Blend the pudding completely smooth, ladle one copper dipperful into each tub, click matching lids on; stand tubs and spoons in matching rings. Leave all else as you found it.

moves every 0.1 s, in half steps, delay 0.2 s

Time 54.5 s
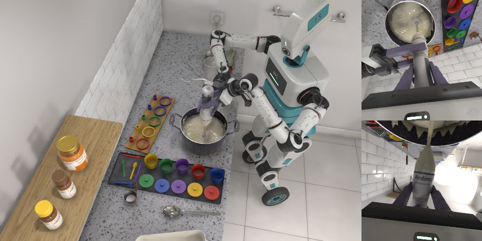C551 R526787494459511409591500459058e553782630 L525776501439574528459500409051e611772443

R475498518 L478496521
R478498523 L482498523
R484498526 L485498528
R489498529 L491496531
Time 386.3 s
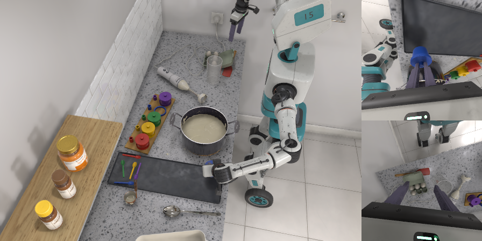C551 R578786642494600504442500418085e641737683 L532826452492577563401500487015e609776433

L418448556500486500500
L423450562500486502500
L426450567502486502500
L426452571502486500500
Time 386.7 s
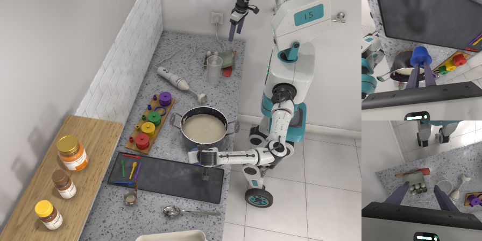C551 R578786642494600504442500418085e641737683 L514815464486577562402500478015e594784437

L426454571500486500500
L431458576500486502500
L434462580502484502500
L437470587502484500500
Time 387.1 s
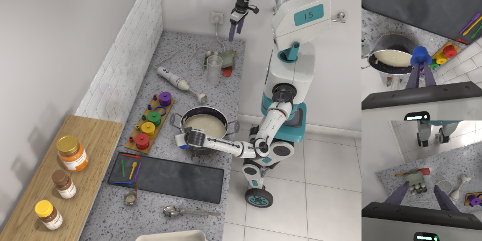C551 R578786642494600504442500418085e641737683 L499805480480577561405500468015e579788445

L441476590500484500500e455494537
L442478592500482502500
L444478592500482502500
L446488593502484500500
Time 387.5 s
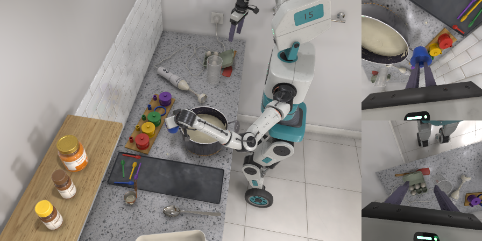C551 R578786642494600504442500418085e641736683 L485799499472577557410500456015e568787454

L450498593502482500500
L456512596500480502500
L464524597500482502500
L468534596502482500500
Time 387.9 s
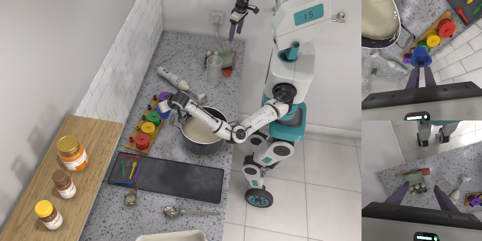C551 R578786642494600504442500418085e641737683 L475798520464577553417499444015e559787465

L471542591502480500500
L479556582500480500500e485518528
L488570573500480502500
L494576564500478502500
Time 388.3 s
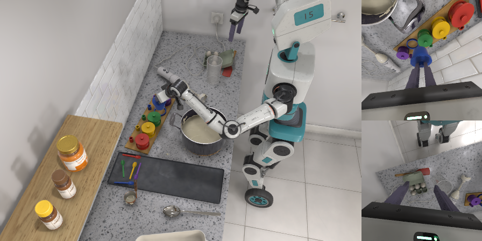C551 R578786642494600504442500418085e641737683 L469808540457577547426500433015e554791473

L497576558502480500500
L497558542502486498500
L500536526500492500500
L500514510500496500500
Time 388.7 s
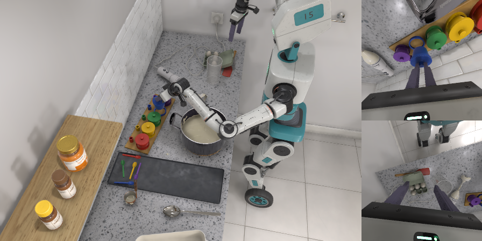C551 R578786642494600504442500418085e641737683 L467824552450577541436500423015e553798477

L502504502
hold
hold
hold
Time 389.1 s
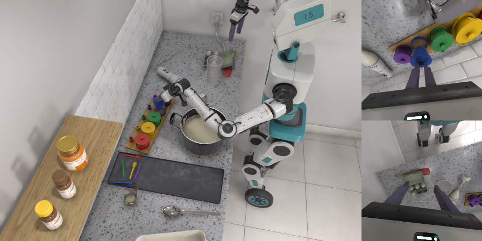C551 R578786642494600504442500418085e641737683 L467826554450577540438500422015e553799478

hold
hold
hold
L500516500
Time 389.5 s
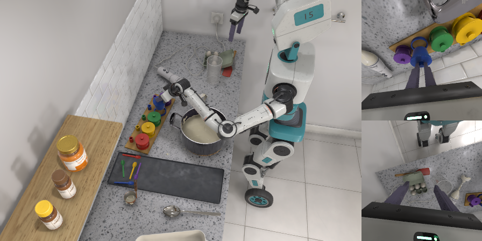C551 R578786642494600504442500418085e641737683 L468826554450577540437500422015e553799478

L500532500
L500542500
L500544500
L500534500
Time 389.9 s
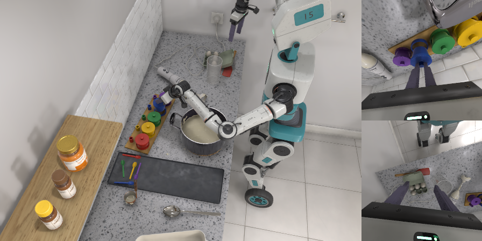C551 R578786642494600504442500418085e641737683 L467831554450577540438500422015e554801477

L500522498500500500525
L500508500
hold
hold
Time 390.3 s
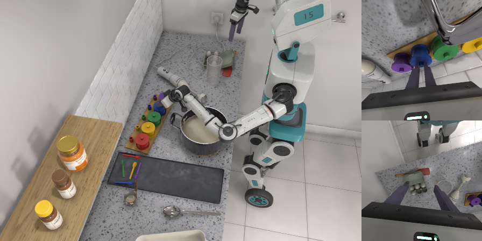C551 R578786642494600504442500418085e641737683 L467837554449576540437500422023e554804477

hold
hold
hold
hold
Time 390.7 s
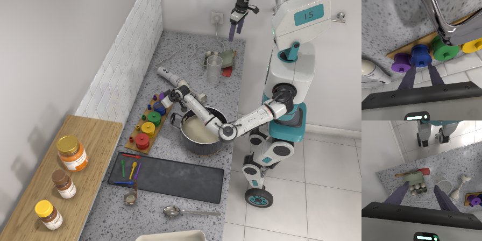C551 R578786642494600504442500418085e641737683 L467837554450576540437500422040e554803477

hold
L500488500
L502474498
L505448497502498498500
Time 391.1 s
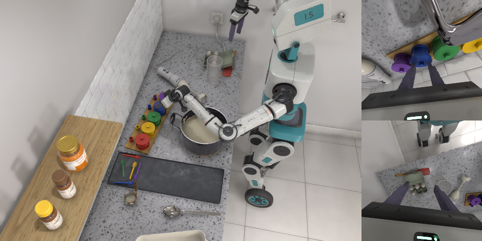C551 R578786642494600504442500418085e641737683 L467836554450577540437500422040e554803477

L507426495504498499500
L513410492507498497500e495462493
L520402489511496494500e495458493
L522398487513494492500e497460493
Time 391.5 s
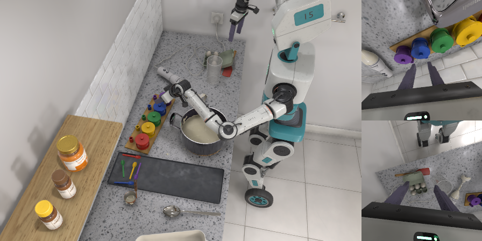C551 R578786642494600504442500418085e641737683 L469821553450576542438503421040e553797476

L524400488513494492500
L525400486513494492500
L525398486513494492500
L525400486513496492500
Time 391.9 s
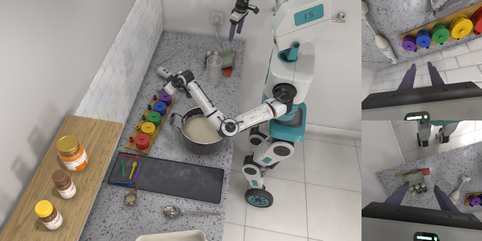C551 R578786642494600504442500418085e641737683 L474799550452574547443514419040e553789475

L527402486513496492500
L531402485515494492500
L535402481518492491500
L540406478520490489500e507462493
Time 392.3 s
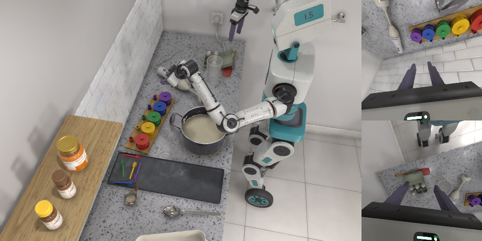C551 R578786642494600504442500418085e641737683 L480777546455571553447527419040e553781476

L542410477522490487500e510464489
L538416476522492489500e510466489
L534426479520494491500
L525448486513494492500
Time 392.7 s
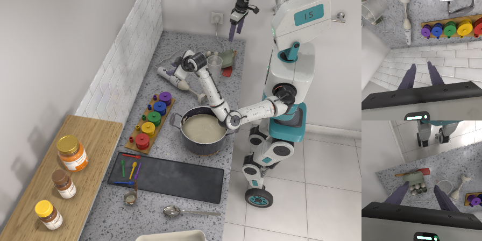C551 R578786642494600504442500418085e641737683 L489757541457566561456543422040e554773474

L515470492507496495500
L507486497
L500496498502500500500
hold
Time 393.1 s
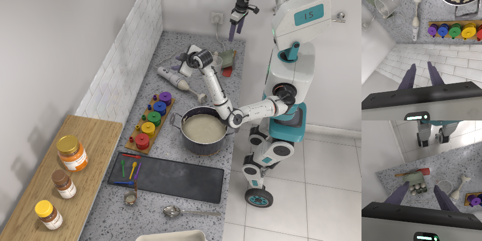C551 R578786642494600504442500418085e641737683 L493749539457564564460550423040e555769473

hold
hold
B500500496
B499500490
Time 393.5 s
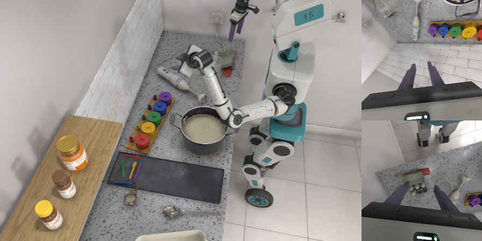C551 R578786642494600504442500418085e641737683 L493749539457563565460551424040e555770473

B498500483
L502500502 B497500476
B496500468
R502500502 L500500502 B496500462
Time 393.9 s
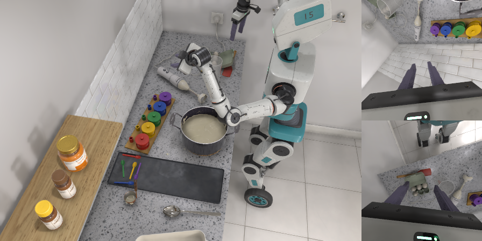C551 R583786645494600504438500421085e647737684 L493749546460563567456551426040e552770478

B495500456
L500500502 B495500450
L502500502 B494501444
B493501438
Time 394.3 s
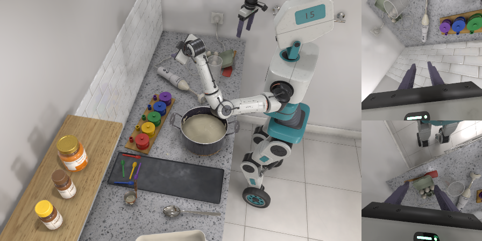C551 R596786653494600505429500430085e665737683 L494749567470563571447551432040e543770491

B493500434
B493500430
L500498502 B492501426
B491501423
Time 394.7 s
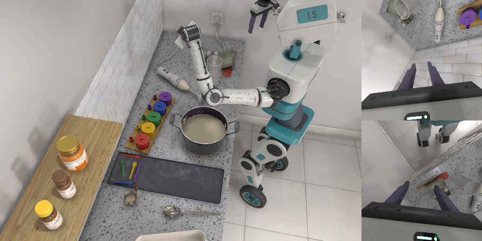C551 R618786661495600506416499446085e692737676 L501749598484563576434551444040e534770513

L500498498500500500500 B491501421
R502500500 L502500500 B491500419
B491500417
B491501416
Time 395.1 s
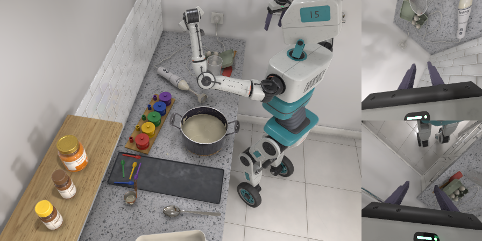C551 R646786665497600507405499467085e721737662 L517749631503563577423551462040e529769541

B491501416
B492501417
B492501419
R500500500 B491501420
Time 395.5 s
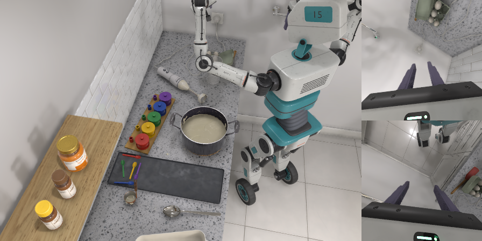C551 R676786661499600507400499492085e748737640 L542749662523563574416551483040e531770572

B491500422
B492500425
B493501430
B493501434
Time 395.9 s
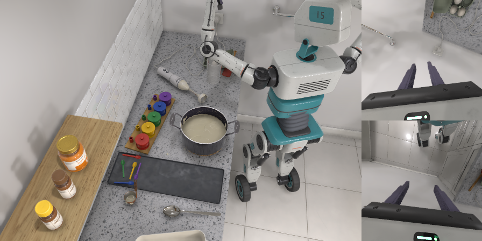C551 R702786651501600508401499516085e766737613 L572749683540563566414551503040e540770599

L496500499 B493500438
B494500443
R500500500 B495500448
L498500500 B495500454
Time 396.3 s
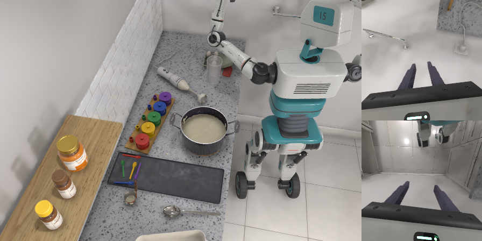C551 R720786639502600507406499535085e776737589 L599749695551563558416551519040e551770618

B495500461
B496500468
L498500500 B497500475
R498500502 B498500481
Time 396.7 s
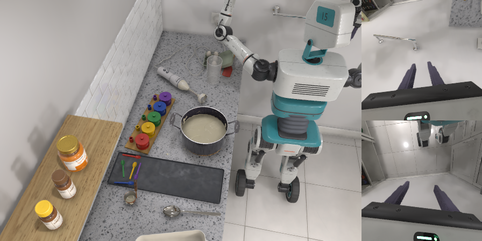C551 R731786629503600507411499546085e780737573 L618749700558563551419551530040e561770630

R498500502 B499500488
L496500499
R500500502 B493500500
B482500500
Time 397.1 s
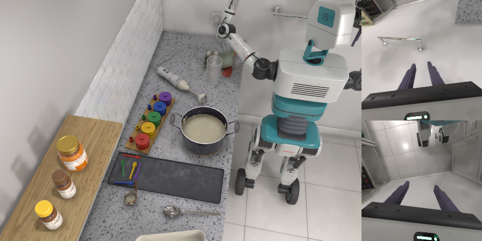C551 R734786626503600507413499550085e781737568 L623749701560563549420551533040e564770633

B468500500
B456500500
B447500500
B441500500
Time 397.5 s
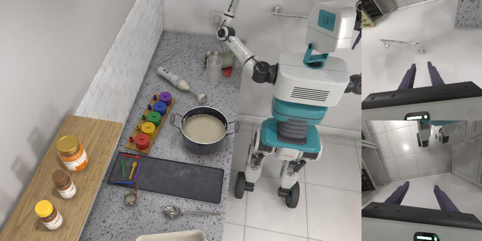C551 R731786615503600506413500550085e779737556 L621749689560563549420551533040e561770621

B438500500
B438500500
B440500500
B446500500
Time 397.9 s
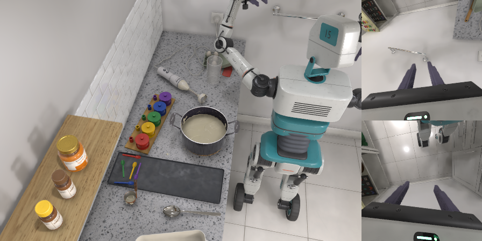C551 R726786588503600507413500549085e773737530 L615749663560563549420551533040e556770595

B454500500
B464500500
B476500500
B490500500
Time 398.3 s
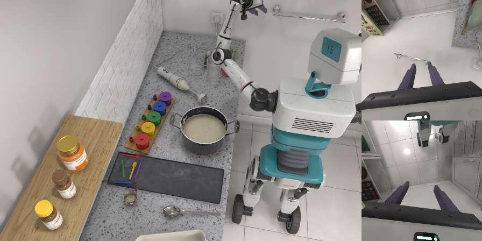C551 R722786567503600507413499549085e769737509 L611748642560563549420551533040e552770574

B499500503
B503500511
B503500521
B504501530
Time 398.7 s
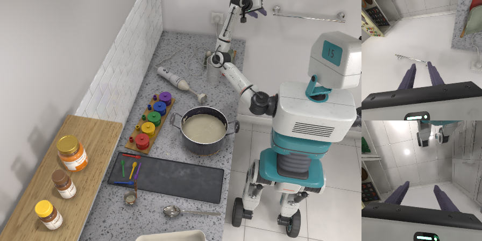C551 R721786567503600507412499548085e769737509 L609749640559563550420551532040e550770570

L496498497 B504501539
R498500502 B505500547
B506500555
B508500561
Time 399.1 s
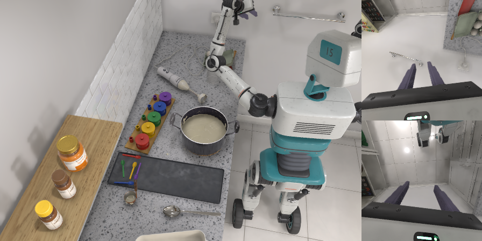C551 R711786576502600507408500538085e765737524 L591749636553563556417551522040e541770560

R498500502 L498500500 B508501567
B509501572
B509501576
B510500578
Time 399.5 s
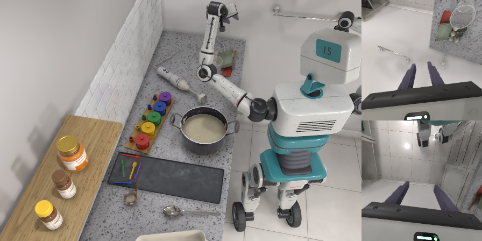C551 R691786590501600507402500519085e755737550 L562749624541563566414551505040e528770540

L500500500 B510500580
B510501581
B510501580
B510501578
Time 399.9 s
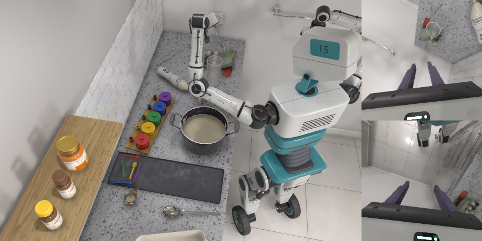C551 R665786601499600507400500494085e736737578 L531749603524563574415551484040e519770514

B510501576
L502500500 B509501572
B508500567
B507500561
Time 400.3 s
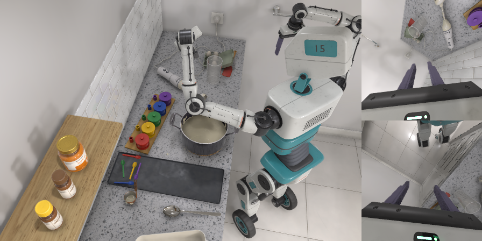C551 R638786605498600507404500472085e712737599 L507749576506563577421551465040e516770486

B507500554
R502500500 L502500502 B506500546
B505500538
L502500502 B504501530
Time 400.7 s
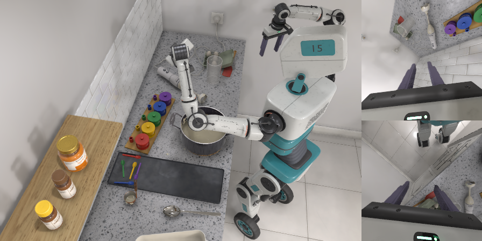C551 R618786604497600506410500456085e693737611 L494749554493563577428551452040e518770467

R502500500 B503500521
B501500512
L501500504
hold
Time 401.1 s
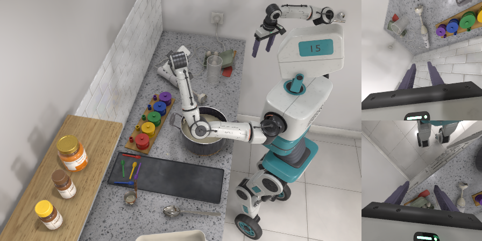C551 R610786603496600506414500450085e684737615 L490749545488563577432551447040e519770459

R502500500 L500500500
hold
R500500500
hold
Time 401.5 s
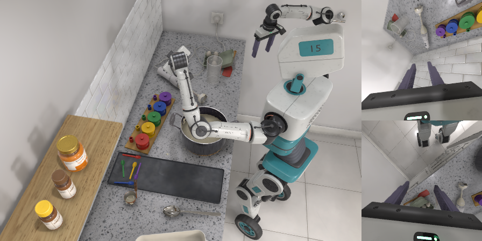C551 R610786603496600506414500450085e684737615 L490749545488563577432551447040e519770459

hold
L495508495501498496500
L486518486499494492500
L474534473499490484500
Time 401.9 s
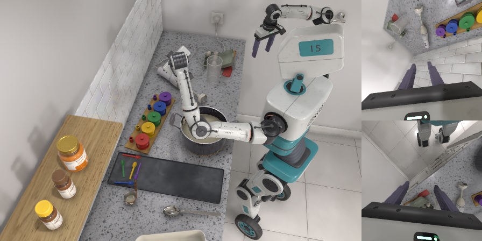C551 R610786603496600506414500450085e684737615 L490749544488563577433551447040e519770459

L464548462500486476500
R500500500 L457558452501482472500
L458562447499480471500
L463560443497478471500
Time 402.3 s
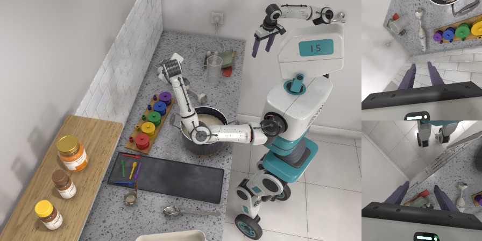C551 R610786603496600506414500450085e684737615 L482759537491565575448561441040e519775453

L467558442497476471500
L471558441494476473500
L472556439494476473500
L473554441494474473500
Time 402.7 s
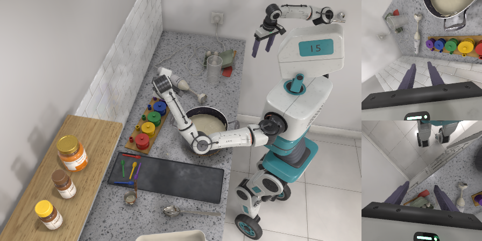C551 R610786603496600506414500450085e684737615 L475772524493569572473568432040e520781445

L475552441494474475500
L479550444494472477500
L482546446496470477500
L484546447495470479500e515506460
